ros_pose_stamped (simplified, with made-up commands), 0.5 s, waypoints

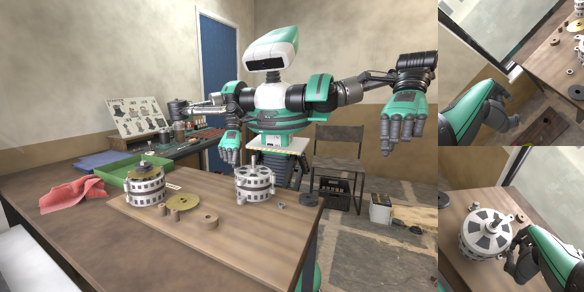R 397 -9 98, -2 1 -100, 95 32 -2, 1, tips 18 35 106, 19 58 108, 6 45 63, -10 42 57, -22 41 51. L 399 416 221, 0 1 -100, -98 21 0, 19, tips 15 -23 124, 15 -71 125, 6 -44 74, -10 -40 66, -21 -39 60. Base. Camera 1018 361 371, -79 -56 -25, -57 82 -5
right_pose: {position: {x: 0.3972, y: -0.0093, z: 0.0977}, orientation: {x: -0.583, y: -0.812, z: 0.004, w: 0.012}}
right_gripper: {position: 0.0009}
right_thumb: {thumb_x: 0.0181, thumb_y: 0.0353, thumb_z: 0.1059}
right_index: {index_x: 0.0189, index_y: 0.0579, index_z: 0.1081}
right_middle: {middle_x: 0.0062, middle_y: 0.0445, middle_z: 0.0630}
right_ring: {ring_x: -0.0101, ring_y: 0.0417, ring_z: 0.0565}
right_little: {little_x: -0.0215, little_y: 0.0408, little_z: 0.0514}
left_pose: {position: {x: 0.3991, y: 0.4162, z: 0.2211}, orientation: {x: -0.630, y: 0.777, z: 0.003, w: 0.003}}
left_gripper: {position: 0.0189}
left_thumb: {thumb_x: 0.0151, thumb_y: -0.0232, thumb_z: 0.1240}
left_index: {index_x: 0.0152, index_y: -0.0706, index_z: 0.1254}
left_middle: {middle_x: 0.0059, middle_y: -0.0436, middle_z: 0.0740}
left_ring: {ring_x: -0.0099, ring_y: -0.0396, ring_z: 0.0660}
left_little: {little_x: -0.0209, little_y: -0.0387, little_z: 0.0599}
base: {forward: 0.0000, left: 0.0000, turn_left: 0.000}

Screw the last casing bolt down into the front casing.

right_pose: {position: {x: 0.3974, y: -0.0105, z: 0.0972}, orientation: {x: -0.862, y: -0.507, z: 0.003, w: 0.008}}
right_gripper: {position: 0.0001}
right_thumb: {thumb_x: 0.0191, thumb_y: 0.0449, thumb_z: 0.1004}
right_index: {index_x: 0.0204, index_y: 0.0468, index_z: 0.1020}
right_ring: {ring_x: -0.0102, ring_y: 0.0428, ring_z: 0.0560}
right_little: {little_x: -0.0213, little_y: 0.0414, little_z: 0.0509}
left_pose: {position: {x: 0.3994, y: 0.4164, z: 0.2208}, orientation: {x: -0.630, y: 0.777, z: 0.003, w: 0.003}}
left_gripper: {position: 0.0192}
left_thumb: {thumb_x: 0.0149, thumb_y: -0.0228, thumb_z: 0.1243}
left_index: {index_x: 0.0150, index_y: -0.0708, index_z: 0.1253}
left_middle: {middle_x: 0.0058, middle_y: -0.0435, middle_z: 0.0739}
left_ring: {ring_x: -0.0100, ring_y: -0.0400, ring_z: 0.0654}
left_little: {little_x: -0.0206, little_y: -0.0386, little_z: 0.0598}
